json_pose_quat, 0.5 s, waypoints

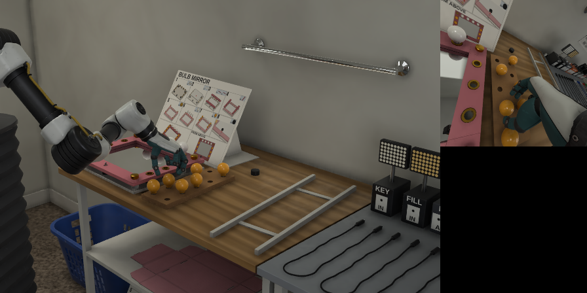R 357 -502 74, 0 0 -100, 50 -87 0, 49, tips 15 14 124, 24 79 126, 6 79 126, -10 40 66, -21 39 59. Base. Camera -1273 -1165 779, 90 27 -34, 29 -96 -1
{"arm": {"position": [0.357, -0.502, 0.074], "rotation": [0.000, -0.966, -0.257, 0.002], "gripper": 0.049, "thumb": [0.015, 0.014, 0.124], "index": [0.024, 0.079, 0.126], "middle": [0.006, 0.079, 0.126], "ring": [-0.010, 0.040, 0.066], "little": [-0.021, 0.039, 0.059]}, "base": [0.000, 0.000, 0.000]}

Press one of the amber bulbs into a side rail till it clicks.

{"arm": {"position": [0.356, -0.503, 0.056], "rotation": [-0.001, -0.966, -0.258, 0.001], "gripper": 0.048, "thumb": [0.015, 0.017, 0.124], "index": [0.024, 0.076, 0.126], "middle": [0.006, 0.076, 0.126]}}
